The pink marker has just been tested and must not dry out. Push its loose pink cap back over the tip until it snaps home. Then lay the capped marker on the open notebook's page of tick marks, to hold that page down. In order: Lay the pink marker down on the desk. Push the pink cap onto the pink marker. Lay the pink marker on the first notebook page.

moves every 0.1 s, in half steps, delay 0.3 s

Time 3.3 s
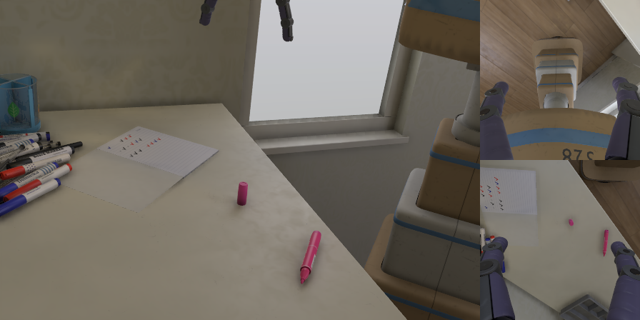C527 R505544461500600500590500457126t500426646i500574647e558461471 L602520444500600500410500543126t500575646i500426647e661445445

R504496501 L504498501
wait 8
R502500501499500502500t500501500i500499500
R494508492492502506500t500512500i500488500e500500500
R487520481484504512500e504500499
R477534468473504519500t500511499i500489499e509510490
R469546457467504525500t500507499i500490499e508526481
R462556446459502531500t500506500i500489500
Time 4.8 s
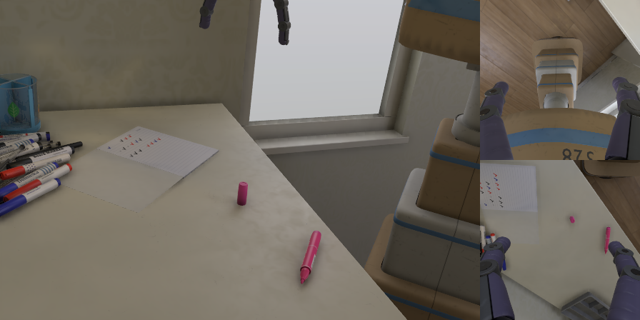C527 R504546459497600496590501456118t500433647i500567647e558461471 L602520444500600500410500543126t500575646i500426647e661445445

R460562439454498532500t500505500i500488500
R460564439454492534500t500506500i500488498
R461568438456486534500t500507500i500488494
R464566434459478538500t500508500i500487489
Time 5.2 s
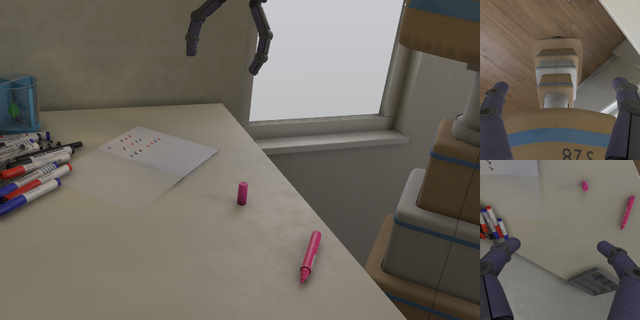C527 R496557449480594472588505454094t500443646i500553647e559466468 L602520444500600500410500543126t500575646i500426647e661445446

R468568434462470541500t500508500i500487486e462606480
R475566433469462545500t500508497i500489490
R483564434476456549500t500508493i500490494
R492556439484452552500t500508490i500492498
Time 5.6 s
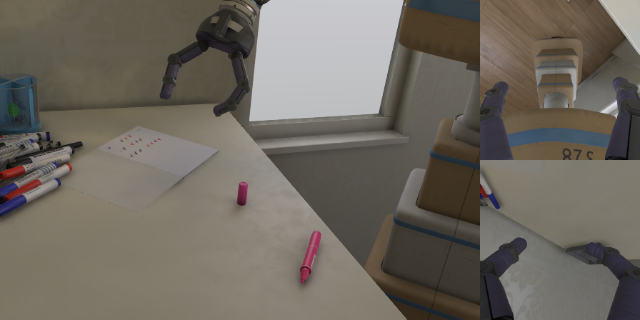C527 R487571434465574443592515463069t500451646i500537639e553480463 L602520444500600500410500543126t500575646i500426647e661445446

R500548448494452553500t500512487
R508538454500452554500t500511491
R514530460504452554500t500509494
R521524465508450555500t500506498
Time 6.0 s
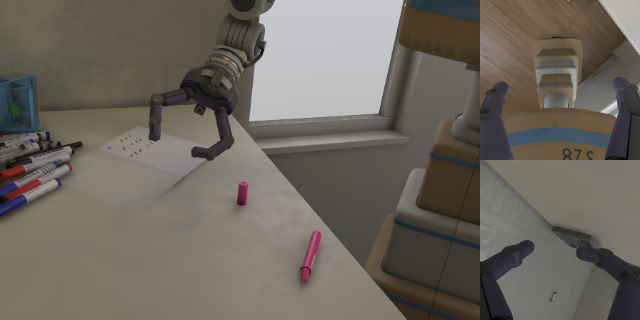C527 R483584420466552422590543489046t500462638i500525631e547503461 L602520444500600500410500543126t500575646i500426647e662445446

R524520470513452554500t500505499
R527514475513454554500t500497502i500496499
R530510476513452552500t500502500i500499500
R533506481516452551500i500501500
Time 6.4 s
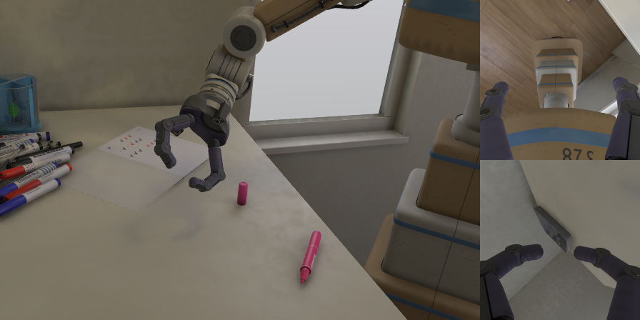C527 R486591411477545414565573521033t500474630i500523631e548518463 L602520444500600500410500543126t500575646i500426647e662445445

R537504482516452551500i500502500
R540500485516450549500
R543498488516448549500
R545496491517448547500
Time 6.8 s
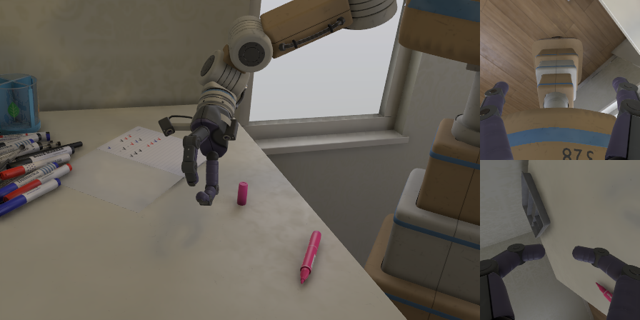C527 R492593406490548413522586545030t500476630i500522630e552527464 L602520444500600500410500543126t500575646i500426647e661445446

R547494491517448545500
R549490492520448542500
R550488493522446538500
R554486494524444537500
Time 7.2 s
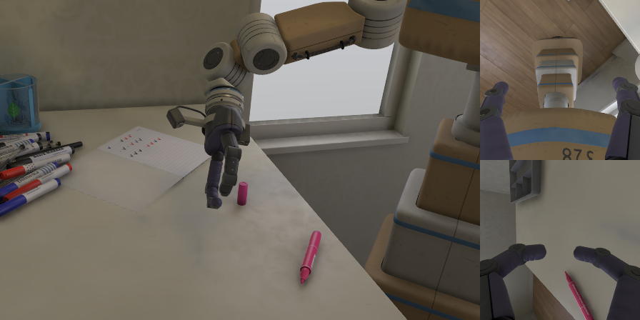C527 R501594404504558419472579555030t500476630i500523630e558535465 L602520444500600500410500543126t500575646i500426647e661445446

R556486496527444534500
R562484496534446532500
R564482497539450529500
R568482496548454527500
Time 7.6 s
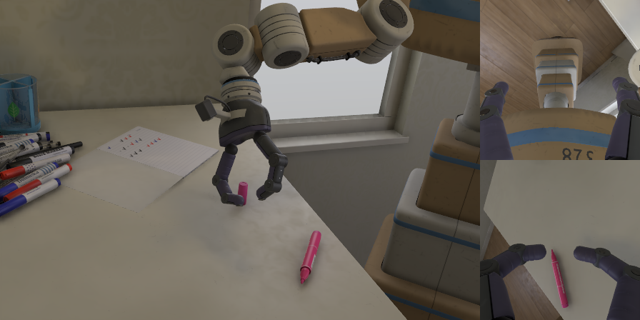C527 R512593402515574434431556547030t500476630i500523630e561542469 L602520444500600500410500543126t500575646i500426647e661445446

R566484497552462527500
R557486499553474525500
R546486500548486521500
R533488502536494518500
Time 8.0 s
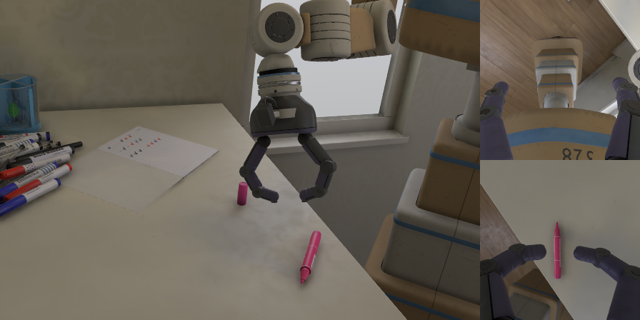C527 R526591402516593468409526531030t500476630i500523630e557543471 L602520444500600500410500543126t500575646i500426647e661445446

R524490503525498514500
R513494504513500506500
hold
R503496503500500500500
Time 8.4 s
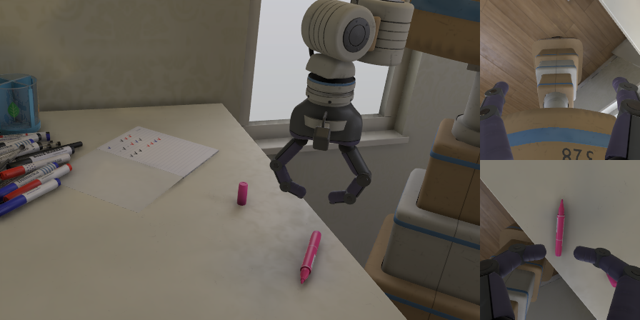C527 R533590403503600499404503527030t500476630i500523630e558528462 L602520444500600500410500543126t500575646i500426647e661445446

hold
hold
hold
hold
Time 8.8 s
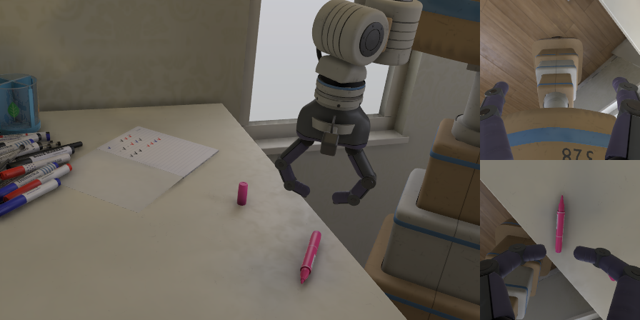C527 R534589403501600503404500527030t500476630i500523630e559523461 L602520444500600500410500543126t500575646i500426647e661445446

R503502505 L503502503
R502516507e501512498 L502516501e499518497
R502532507e501528496 L502534501e499534497
R503542503e501536496 L504544501e499544497
R503544503e499536496 L504544501e499544496
R503534503e502532494 L503538503e501542498
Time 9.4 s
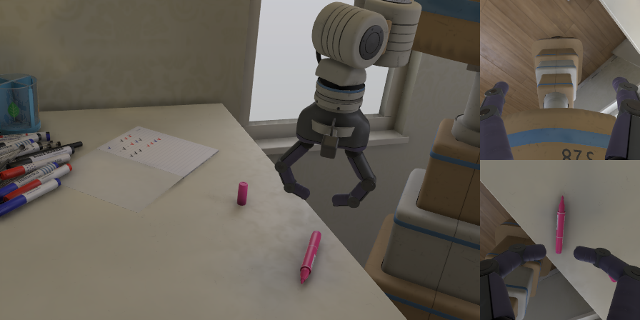C527 R534591403501600503404500527030t500476630i500523630e559524460 L602522444500600500410500543126t500575646i500426647e661447445

R503520503e502524494 L503524503e499534502
Re501506496 Le499516504
hold
hold
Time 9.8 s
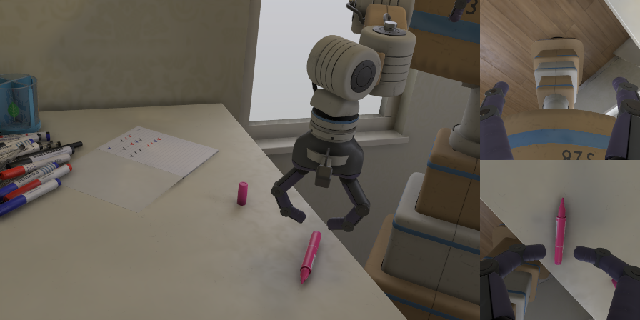C527 R534601403501600503404500527030t500476630i500523630e559532460 L602532444500600500410500543126t500575646i500426647e661455445

hold
hold
R503514511
R505532516
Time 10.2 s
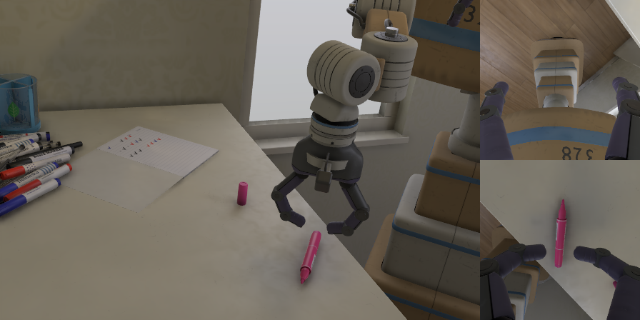C527 R534602402501600503404500527030t500476630i500523630e559533459 L602533444500600500410500543126t500575646i500426647e662457446

R507544519
R507548519
R505542516
R503530509
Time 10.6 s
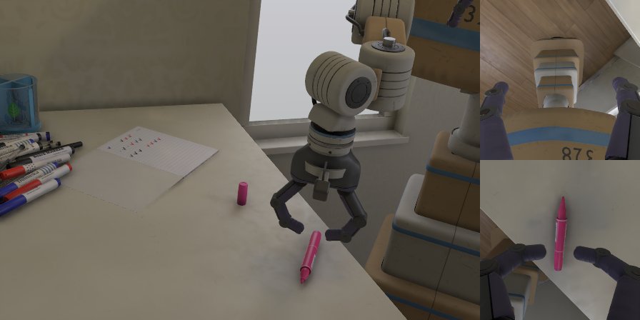C527 R535607404501600503404500527030t500476630i500523630e560536460 L602533444500600500410500543126t500575646i500426647e662457446

R502522507
R503522505
R503520505
R503518505
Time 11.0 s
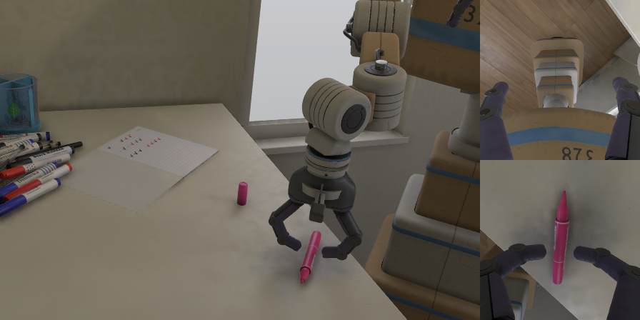C527 R535615406501600503404500527030t500476630i500523630e560541461 L602533444500600500410500543126t500575646i500426647e662457446

R503510503
Ri500500501
Rt500502500i500496500
Rt500505499i500491498
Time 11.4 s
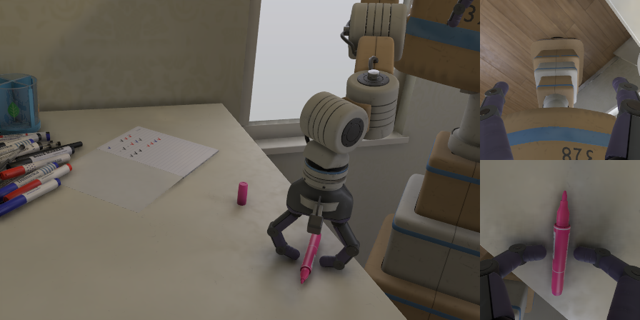C527 R535620406501600503404500527029t500477629i500523629e560542462 L602533444500600500410500543126t500575646i500426647e662457446

Rt500506498i500489496
R502500507t500505499i500491497
R502496507t500504500i500495499
Rt500502502i500499502
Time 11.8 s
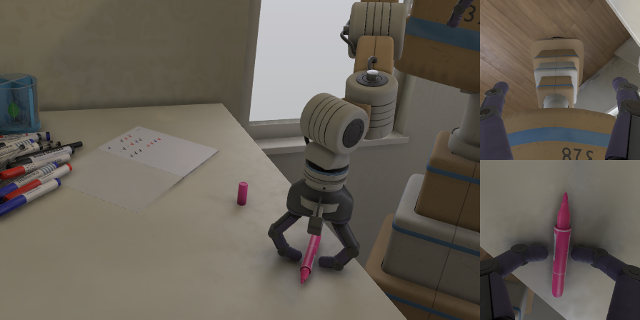C527 R535620406501600503404500527021t500480627i500518628e559542462 L602533444500600500410500543126t500575646i500426647e661457446

Rt500503501i500498501
Rt500503501i500496500
Rt500504500i500495499
Ri500494499
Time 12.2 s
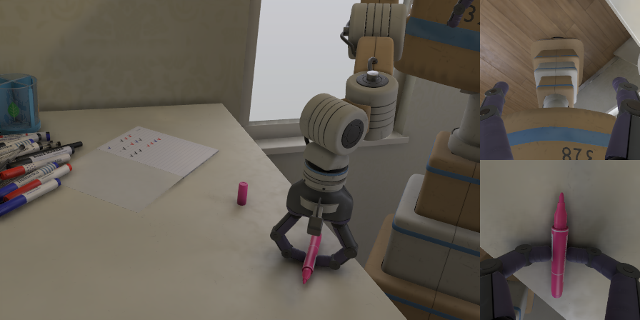C527 R535620406501600503404500527013t500484627i500513627e559542462 L602533444500600500410500543126t500575646i500426647e662457446

Ri500494498
R502496507t500504499
Ri500494497
R503496505i500493497
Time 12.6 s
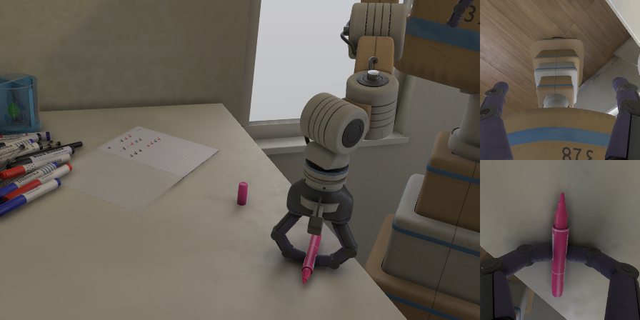C527 R535620406501600503404500527011t500485628i500513629e559542462 L602533444500600500410500543126t500575646i500426647e662457446

hold
hold
R503492505
R503486505
R503478505
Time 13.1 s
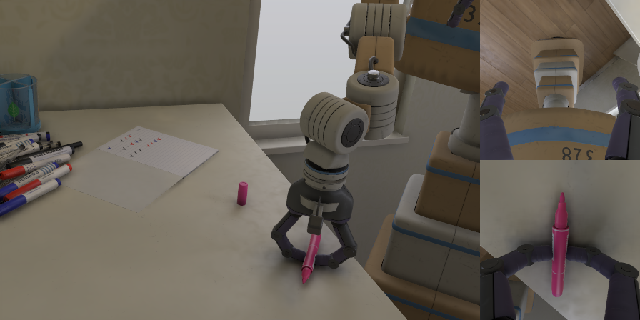C527 R535620406501600503404500527011t500485628i500513629e560542462 L602533444500600500410500543126t500575646i500426647e662457446

R499472502497498503500
R481472492491498508500
R459472483481500515500
R443464480468506530500
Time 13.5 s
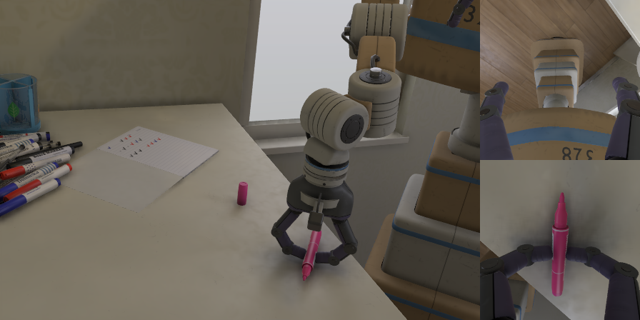C527 R535618406501600503404500527011t500485629i500513629e560542462 L602533444500600500410500543126t500575646i500426647e662457446

R442456486456512541500
R454452500452518548500e528600559
R467454513451520550500e527604573
R481458519450518547500e534600586
